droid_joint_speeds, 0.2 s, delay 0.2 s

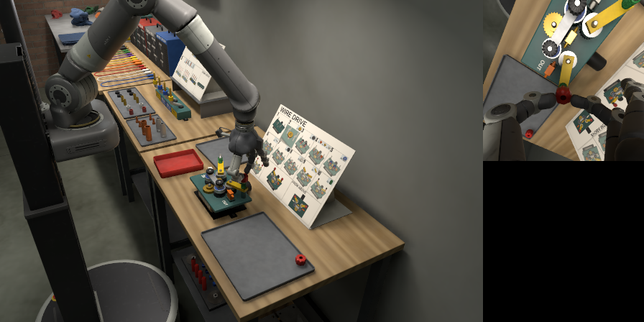R joints 40 37 9 106 -20 43 -69, 507 -285 151, 0 0 -100, 85 53 0, 22, tips 0 -24 158, 30 106 170, 0 22 160, -30 106 170. Torso joints 867. Base. Camera -6 -1231 863, 40 75 -52, 89 -47 1

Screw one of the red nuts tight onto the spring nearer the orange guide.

[-0.38, 0.00, -0.48, 0.00, 0.48, 0.00, 1.71, 0.95, 0.000, -0.005, 0.003, 0.000, -0.016, 0.007, 0.000, 0.005, 0.000, 0.000, 0.000, 0.000, -0.001, 0.000, 0.000, 0.00]
